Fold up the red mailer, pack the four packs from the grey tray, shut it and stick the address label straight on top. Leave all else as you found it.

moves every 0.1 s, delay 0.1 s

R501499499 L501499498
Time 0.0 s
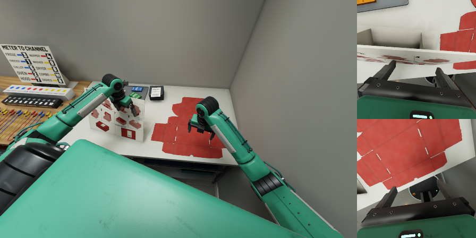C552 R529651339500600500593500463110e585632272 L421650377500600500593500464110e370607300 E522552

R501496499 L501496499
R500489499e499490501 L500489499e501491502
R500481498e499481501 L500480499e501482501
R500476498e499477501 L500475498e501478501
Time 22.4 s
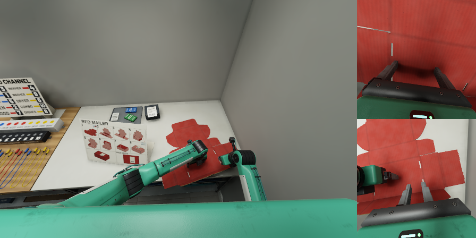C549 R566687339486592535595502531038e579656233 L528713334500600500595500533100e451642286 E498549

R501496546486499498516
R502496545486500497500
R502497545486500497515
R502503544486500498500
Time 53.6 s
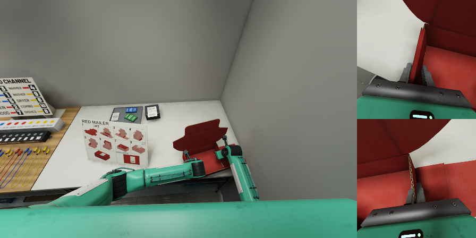C549 R569712351489592537595500530003e580656239 L515710330484591539593501536029e436644285 E498549

L496511503502499504490
L496511503502499505490
L497511503502499505490
L497510503502498504506
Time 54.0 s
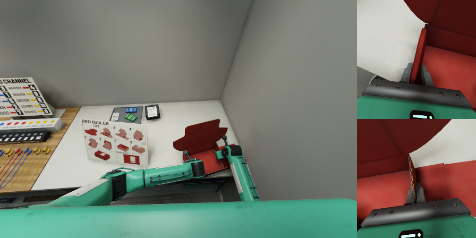C549 R569712351489592537595500530003e580656239 L514710330484590539593501536026e436644285 E498549

R502516497 L498505503502500504500
L498497504502502504493
R502517497 L497495506502503503500
L494498507502501503473
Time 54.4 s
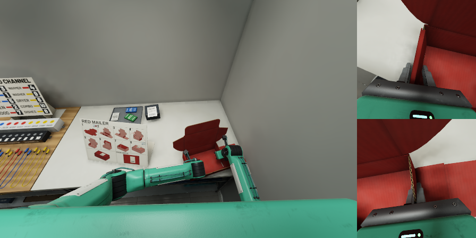C549 R568712350488592536595501530003e580656238 L514709329484590540594502533025e435643285 E498549

R502517497 L493501508
L494502509
L495502508
L496502506501498503496
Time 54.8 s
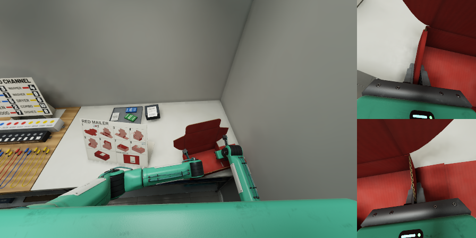C549 R569712351489592537596500529003e580656239 L513708331485590541595502532012e433643286 E498549

L498504506
L498506505
L498508504500498503497
L499511504500498503505
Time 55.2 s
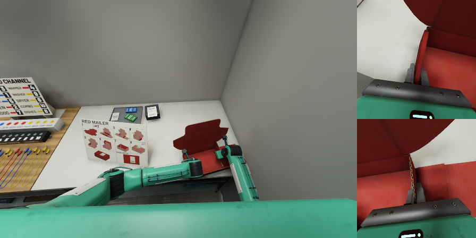C549 R569712351489592537596499529003e580656239 L512709331484589542595502532012e434643286 E498549

L499513504
hold
hold
hold
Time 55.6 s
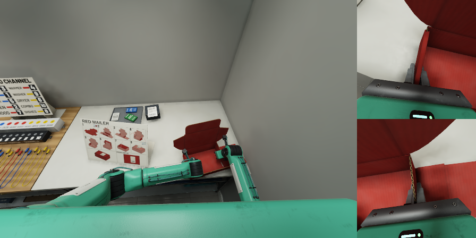C549 R569712352489592537596499529003e580656239 L513710332484590542595502532012e434643286 E498549

hold
R500509497496496500517 L499514504
R500499495 L499517504
R506486481493499499500
R513471468490502497489
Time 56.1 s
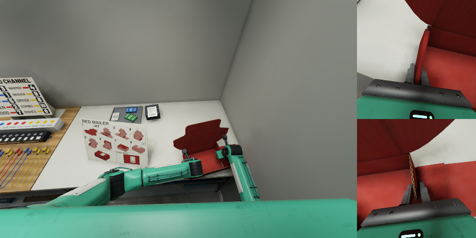C549 R569711349489593534595500530020e581656237 L513710331485590540595502532012e434643285 E498549

R511460464488502496500e506498487
R505456466488501497492
R503460463487501497500
R506471458486500496500
